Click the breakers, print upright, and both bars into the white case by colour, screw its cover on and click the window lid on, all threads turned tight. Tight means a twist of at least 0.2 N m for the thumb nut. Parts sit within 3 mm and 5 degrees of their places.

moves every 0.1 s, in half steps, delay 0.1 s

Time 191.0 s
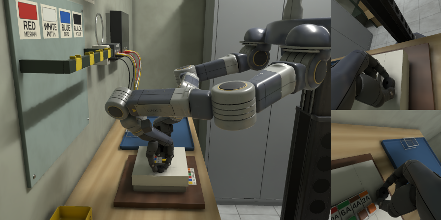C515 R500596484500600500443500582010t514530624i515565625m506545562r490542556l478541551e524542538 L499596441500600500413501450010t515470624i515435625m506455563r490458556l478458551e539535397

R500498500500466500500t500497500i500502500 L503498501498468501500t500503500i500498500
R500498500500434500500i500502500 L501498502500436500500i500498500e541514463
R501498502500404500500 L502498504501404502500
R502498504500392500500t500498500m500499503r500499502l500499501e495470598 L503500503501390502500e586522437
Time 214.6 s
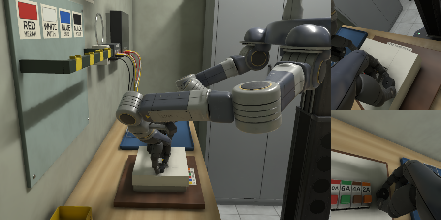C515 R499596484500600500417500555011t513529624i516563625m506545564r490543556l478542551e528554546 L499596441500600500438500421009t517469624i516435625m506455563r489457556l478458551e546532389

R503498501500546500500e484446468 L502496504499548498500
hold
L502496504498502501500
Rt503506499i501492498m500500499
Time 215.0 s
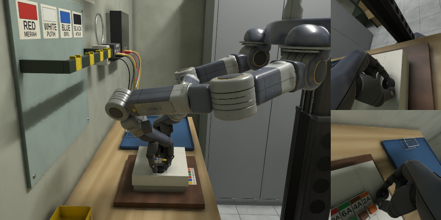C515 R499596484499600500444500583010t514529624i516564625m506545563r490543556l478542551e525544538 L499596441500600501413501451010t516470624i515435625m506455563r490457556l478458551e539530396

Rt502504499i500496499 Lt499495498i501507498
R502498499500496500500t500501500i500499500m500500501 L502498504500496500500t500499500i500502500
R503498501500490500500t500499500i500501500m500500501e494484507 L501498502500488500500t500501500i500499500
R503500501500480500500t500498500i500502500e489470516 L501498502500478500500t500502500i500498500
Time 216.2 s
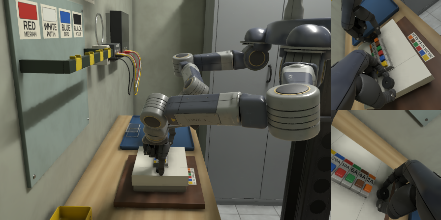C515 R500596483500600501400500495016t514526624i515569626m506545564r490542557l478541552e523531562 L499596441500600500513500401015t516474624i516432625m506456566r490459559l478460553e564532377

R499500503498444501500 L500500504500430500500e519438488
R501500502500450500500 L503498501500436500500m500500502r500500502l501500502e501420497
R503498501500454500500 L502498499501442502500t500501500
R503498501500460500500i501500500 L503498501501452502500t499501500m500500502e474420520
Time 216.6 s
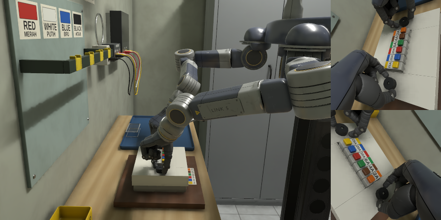C515 R499596484500600500413500450016t514526624i515569626m506545564r490542557l478541552e526528574 L498596441501600500566499425015t516474624i515432625m506456567r490459560l478460554e570519373

R501500502500466500500m500499502r500500501l501500501 L503498503500458500500m500500502r500500502l500500502
R499500503499466498500i500500499m500499505r500500503 L502498504500458500500m500500502
R501500502499466498500i499500500m500499505r500500504l500500502 L502500504500456500500m500500502r500500502
R503500501498472501500m500500504 L501500502500450500500m500500502r500500502l500500501
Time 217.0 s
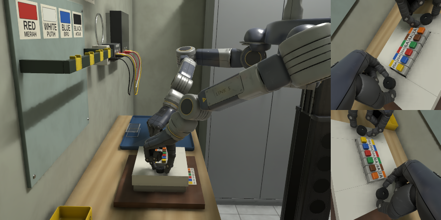C515 R499596484500600501431501427016t514526624i516569625m506544566r490542558l478541553e527525579 L499596441500600500587500451016t515475624i515431625m506457570r490459562l478460557e567508376

R503498501498484501500t501499500m500500502l500500502 L502500499500432500500i500499500m500500502r500500502l500500501e488576498
Rr500499502 L499498498500414500500m500500502
Rm500500502r500500502l500500502 L498498501500402500500m500500502r500501501e436570534
Rm500500502r500500502 L499500503498394501500m500500502r500501501l501501501e412558553
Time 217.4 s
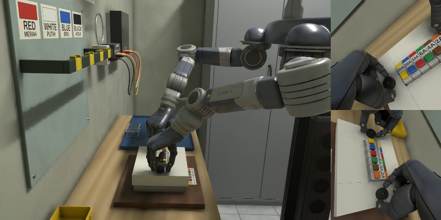C515 R499596484500600500442500419017t515525624i515569626m506544570r490541562l478541555e528524580 L499596441500600501600500500016t515475624i515431625m507457572r490459564l478460558e565523375

Rm500500502r500500502l500500502 L499498503498390501500
Rm500500502 L501498502497390499500r500500501e413552577
L505500502497426499500l500500501
Rr500499502l501498502 L506500504499472498500
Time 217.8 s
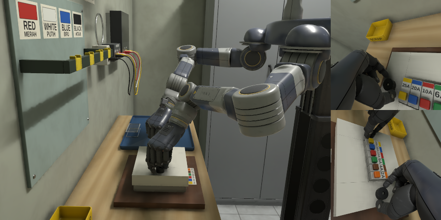C515 R499596484500600500442500419017t515525624i515569626m506543572r490541564l478541557e528524580 L498596441499600501568500573017t515475624i515430625m507457574r490460565l479461559e547536389

Rr500499501l501499501 L504500500499494498500
hold
Rm500500501l501500501
Rr500500501
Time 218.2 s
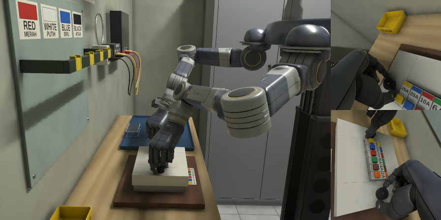C515 R499596484500600500442500419017t515525624i515569626m507543573r490540565l478540558e528524580 L499596441500600500558500581017t515475624i515430625m507457574r490460566l478461560e545538392

L501500502500502500500t500496500i500504500
L503498501500506500500
L503498501500512500500t500496500i500504500
L502498499500520500500t500501500i500504500
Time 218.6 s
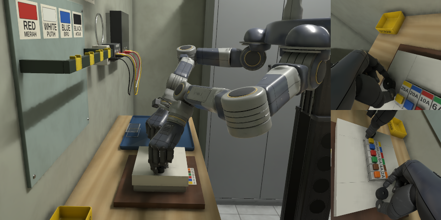C515 R499596484500600500442500419016t515525624i515569626m507543574r490540566l479539559e528524580 L499596441500600500561500579013t515473624i515433625m507457574r490460566l478461560e545537391

L502498499500540500500t500497499l501500499e525476472
L502500499500576500500t501492498i501506498m500500497r500500497l501500498
L502500499500602500500t500491498i501506498l501500497e580448433
L504498498500610500500t500491498i501506498m500500497r500500497
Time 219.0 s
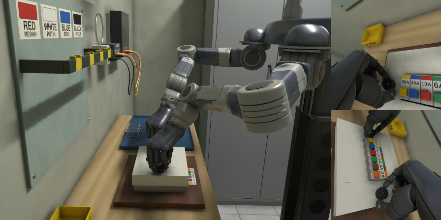C515 R499596484500600500442500419016t515525624i515569626m507543574r490540566l479539559e528524580 L498596441500600500589500546010t516472624i516437625m507457572r490460565l479460558e552533384

L504498498502604499500t499490498i501507498m500500497r500500497l501500498e578436453
L502498499503588501500m500500497r500500497l500500498
L502500499503574501500t498491498i501510498m500500497l500500498e520424496
R503500501 L502500499500566500500i501510497m500500497r500500497l500500498
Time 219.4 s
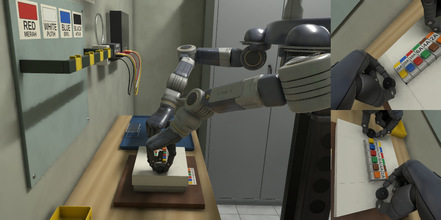C515 R499596484500600500442500419016t515525624i515569626m507543574r490540566l479539559e528524580 L499596441501600500597499475009t517470624i516436625m507457568r490460561l479460555e567519375

L500498500500556500500e487432516
L499498498501544502500i502510497m500500497r500499497l500499498
L499498498501540502500
L499498498500540500500
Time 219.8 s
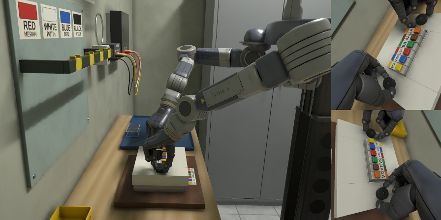C515 R499596484500600500442500419016t515525624i515569626m507543574r490540566l479539559e528524580 L499596441500600499579500439009t517470624i516436625m507457565r490459558l479460553e566505377

L499498498502542499500t497491497i501510497m500499498r500499498l500499498
L500498500502552499500
L500498500500570500500e490582502
L500498500500582500500m500499500r499498499e466566517
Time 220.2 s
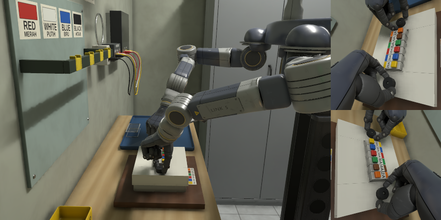C515 R499596484500600500442500419016t515525624i515569626m507543574r490540566l479539559e528524580 L499596441500600499552499414009t517470624i515435625m507456563r490458556l478459551e569519374

L498498501500594500500e445544528
L498498501502604499500
L500498500502610499500e409516557
Ri500501500 L501498502500614500500t496493498
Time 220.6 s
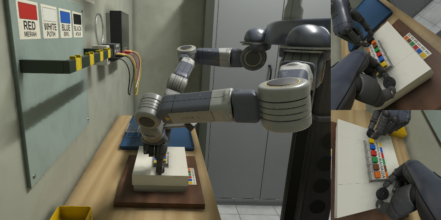C515 R499596484500600500442500419016t515525624i515569626m507543574r490540566l479539559e528524580 L499596441500600500481500402009t518469623i515435625m507455563r490457556l478458551e559530379

L501498502500614500500e407490577
L503498501499608498500t493494498i502512497
L501498502499570498500i502513497
L501498502499526498500
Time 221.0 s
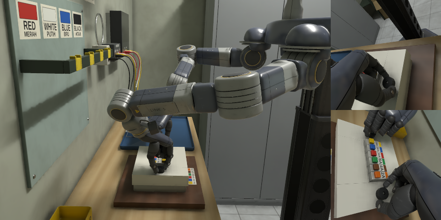C515 R499596484500600500442500419017t515525624i515570626m507543574r490540566l479539559e528524580 L498596441500600501416500445009t518469623i515434625m507455563r490457556l478458551e541529394

Ri500499500
hold
Rt500502501i500496500
R500500500500504500500t500504501i500494500 L503498501
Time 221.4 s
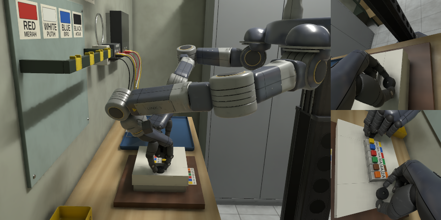C515 R499596484500600500442500419017t515525624i515569626m507543574r490540566l479539559e528524580 L498596441500600501414501449009t516469623i515434625m507455563r490457556l478458551e538529396

R501498502500508500500t500504500
R503498501500518500500i500497499
R504500500500530500500t500507498i501493498m500500499r500500498l500500499
R504500500502558499500t501511497i502489497m500500497r500500497l500500497e494546476
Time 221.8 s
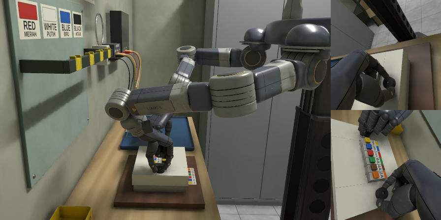C515 R499596484500600500433500426012t515528625i515565625m507543574r490540566l479539559e528525580 L498596441500600500414501449009t516469623i515435625m507455563r490457556l478458551e538529396

R503498501503586501500t502511497i502488497
R503498501501602502500m500500497r500500497l501500497
R502498499501608502500m500500497r500500497e479532402
R502498499500608500500m500500497r500500497l501501498e482516392
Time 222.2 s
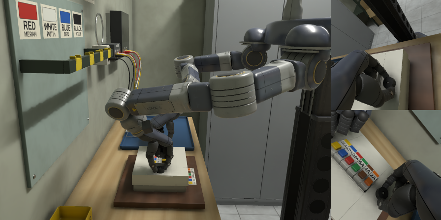C515 R499596484501600500402500482010t514529624i516564625m507544571r490540563l479539556e525535570 L498596441500600500414501449010t516469623i515435625m507455563r490457556l478458551e538529396

R502498499500606500500t504512497m500500497r500500497l500500498e489510394
R504498500503572501500
R504498500503528501500m500500497r500501497l500500498
hold
